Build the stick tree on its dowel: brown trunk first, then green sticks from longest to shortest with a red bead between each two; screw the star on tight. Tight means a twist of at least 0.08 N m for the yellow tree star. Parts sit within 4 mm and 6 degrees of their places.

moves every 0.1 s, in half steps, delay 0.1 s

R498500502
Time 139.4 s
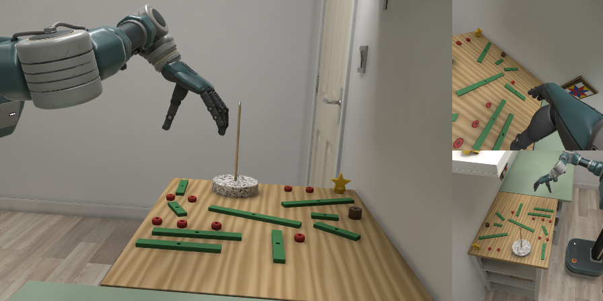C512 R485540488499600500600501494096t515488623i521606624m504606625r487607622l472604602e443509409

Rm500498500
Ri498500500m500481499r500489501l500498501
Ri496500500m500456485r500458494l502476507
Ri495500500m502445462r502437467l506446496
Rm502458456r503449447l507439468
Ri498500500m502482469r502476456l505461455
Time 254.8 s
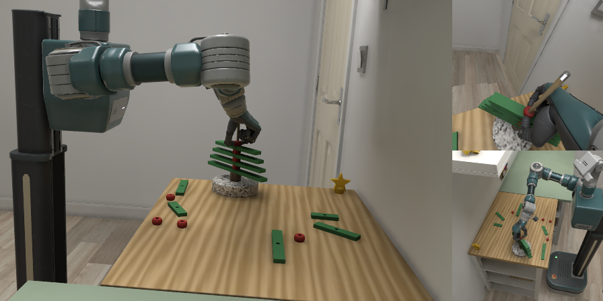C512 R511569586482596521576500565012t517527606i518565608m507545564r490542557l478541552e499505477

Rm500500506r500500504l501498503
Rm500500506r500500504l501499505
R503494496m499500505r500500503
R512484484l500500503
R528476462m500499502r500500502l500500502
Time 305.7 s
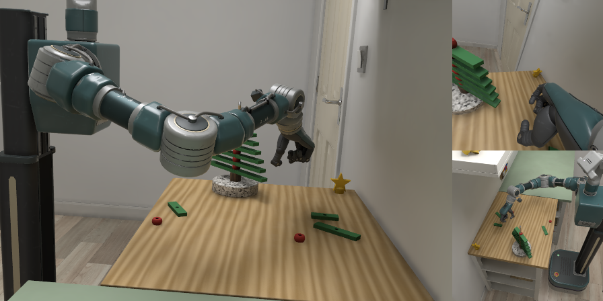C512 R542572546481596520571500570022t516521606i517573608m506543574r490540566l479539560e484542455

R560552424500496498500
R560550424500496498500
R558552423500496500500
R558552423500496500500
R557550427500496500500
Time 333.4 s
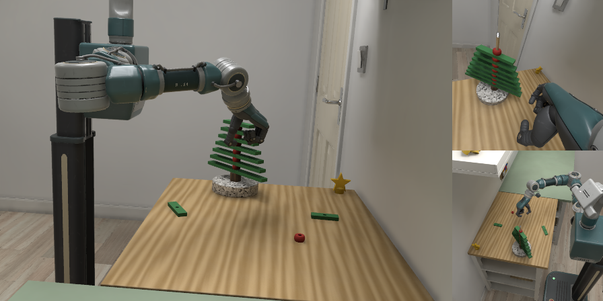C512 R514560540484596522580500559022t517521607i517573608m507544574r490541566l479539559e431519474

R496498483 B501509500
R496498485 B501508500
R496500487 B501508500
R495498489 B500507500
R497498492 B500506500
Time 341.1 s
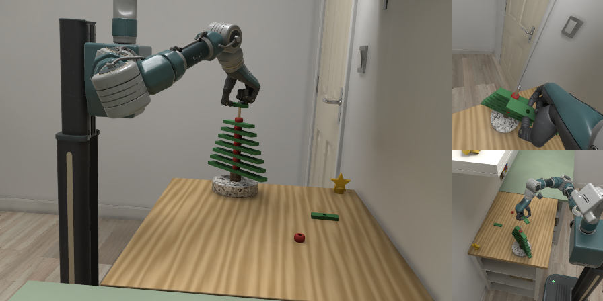C512 R510536570483596521579500562010t517528607i518563608m507544567r490541560l478540554e451522486

R542478546500494500500
R524492528500496498500t500502499
R510498514
R501500506
Rt500501499
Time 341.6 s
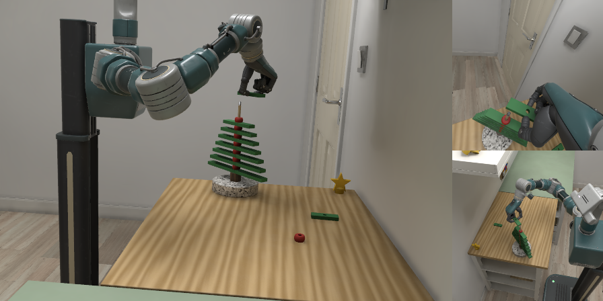C512 R520531580482596520575500566010t518528607i518563608m507544567r490541560l478540554e468522494

hold
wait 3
R496500501
hold
hold
R497498504
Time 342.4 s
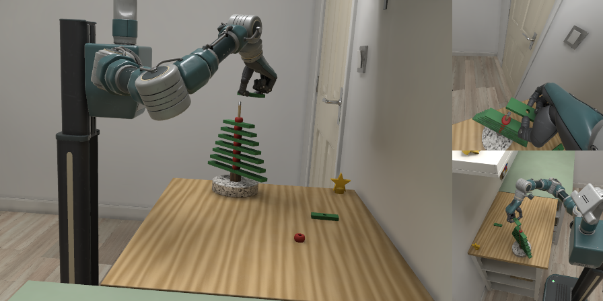C512 R520531580482596521575500566010t518528607i518563608m507544567r490541560l478540554e467522494

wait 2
R482506512
R467512521
R460514527
R464512523
R478514515
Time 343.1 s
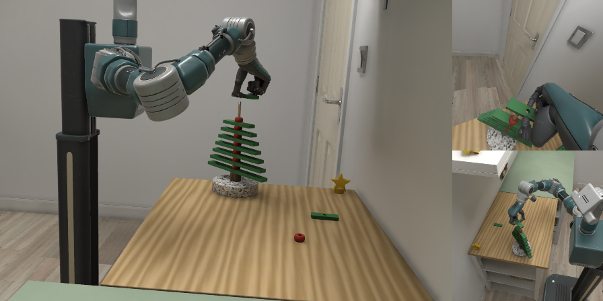C512 R515533583482596520575500566010t518528607i518563608m507544567r490541560l478540554e466523494

R491514507
R498514502500498500500
R498512502
R497508504
hold
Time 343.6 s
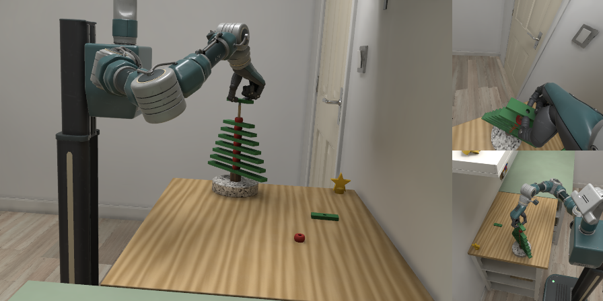C512 R512536584482596520575500566010t518528607i518563608m507544567r490541560l478540554e465524493

hold
hold
R500504502
R500510502
R500514502
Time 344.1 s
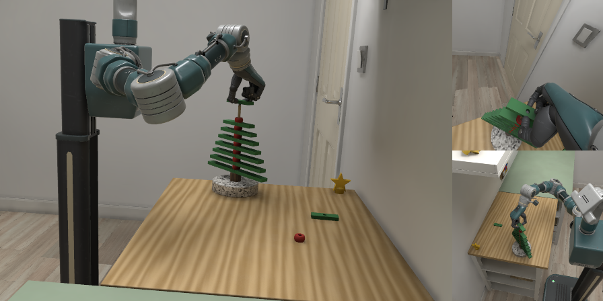C512 R513537585482596520575500566010t518528607i518563608m507544567r490541560l478540554e465525493

R498514502
R498508502500502500500
hold
hold
R497508504
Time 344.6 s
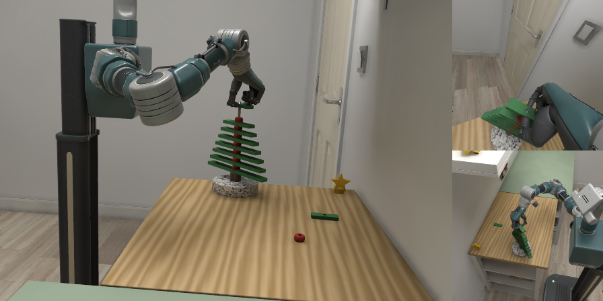C512 R513540585482596521575500566010t518528607i518563608m507544567r490541560l478540554e464526493

R497518504
R498524502
R498524502
R498522502
R498520502i500497499
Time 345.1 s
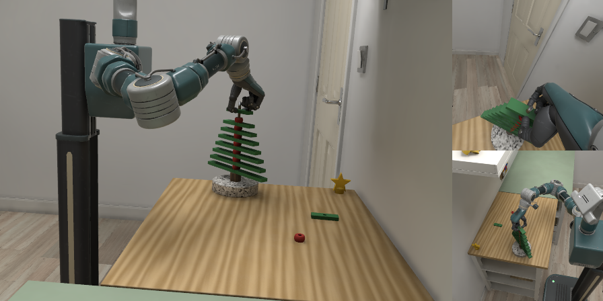C512 R513544585482596521575500566010t518528607i518563608m507544567r490541560l478540554e463527492

R498514502t500501500i500499500
R498508502t500499500i500501500
Rt500498500i500501500
Rt500497500i500502499
Rt500497500i500502499
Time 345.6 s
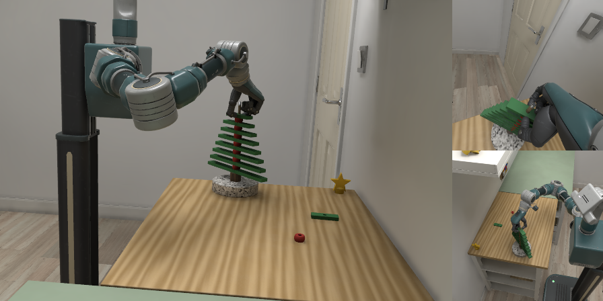C512 R513547584482596521575500566012t518526607i518564609m507544567r490541560l478540554e462528492

Rt499495500i499507499m500500501r500500501l500500501
Ri499507500m500500504r500500502l500500502
Rm500500505r500500503
Rm500500505r500500503l500500502
R507492493
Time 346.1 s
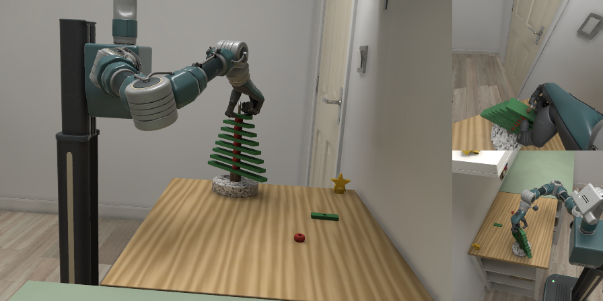C512 R513547584482596521575500566022t517521607i517572608m507544572r490541562l478540556e462528492

R517480480r500500502l500500502
R535480457r500500502
R552490435500502500500
R560514420500506502500r500499501l501499501
R558540418500508500500e468502485
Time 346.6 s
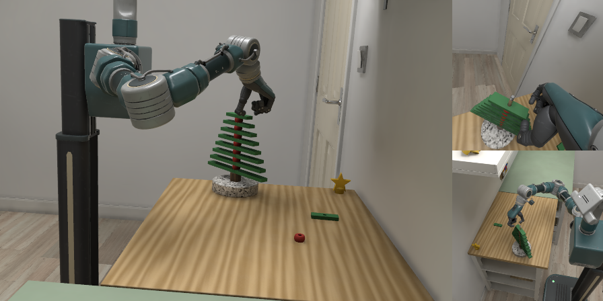C512 R521544574482596521576500565022t517521607i517572608m507544574r490541565l478540559e460527491

R554558419500508500500
R552562417498508500500
R550562416498508500500
R547562414498508498500
R541562411500510498500
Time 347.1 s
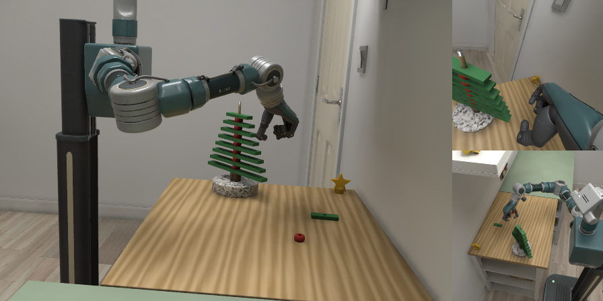C512 R534558555483596522580501560022t517521607i517572608m507544574r490540566l479539559e454530489

R536564408500510500500
R530564407500510500500
R526562407498508500500
R520562406498508498500
R514562403498508498500
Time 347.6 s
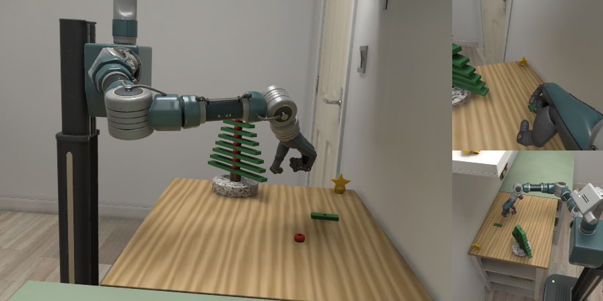C512 R544575529485596524585500553022t517521607i517572608m507544574r490540566l479539559e451533488

R508562402500510500500
R506560402500510500500e505512505
R506558406498508500500e511512508
R503554409498508498500
R500544427
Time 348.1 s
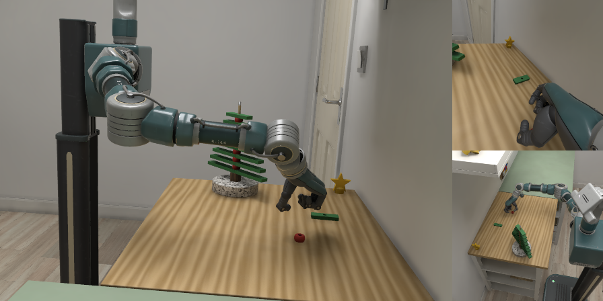C512 R547591504487596525589500547022t517521607i517572608m507544574r490540566l479539559e451537489

R499530449498504500500
R499516476
R499506490498502500500
hold
hold
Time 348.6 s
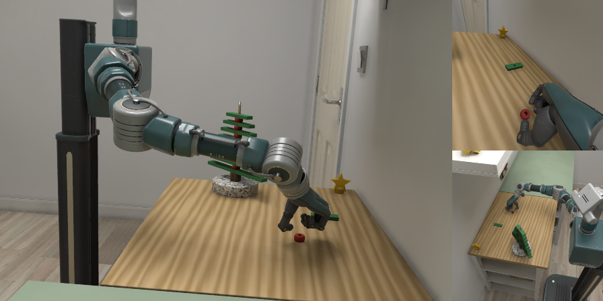C512 R547598494488596525590500544022t517521607i517572608m507544574r490540566l479539559e454540491

hold
R501508504
R505520505
R505528505
R502528502
R498520502
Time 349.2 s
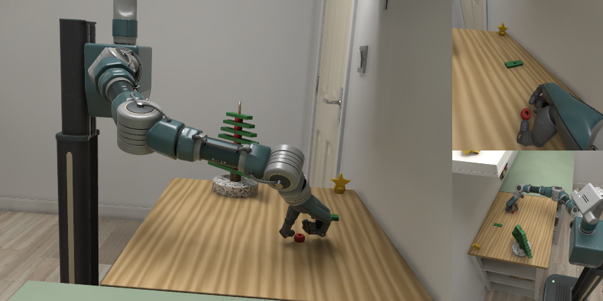C512 R548602494488596525590500544022t517521607i517572608m507544574r490540566l479539559e456541492

R497512504t500503500i500497500
R498506502t500505500i500495500
Ri501495500
R498500502i501495500
R497500504t500502500i500495500
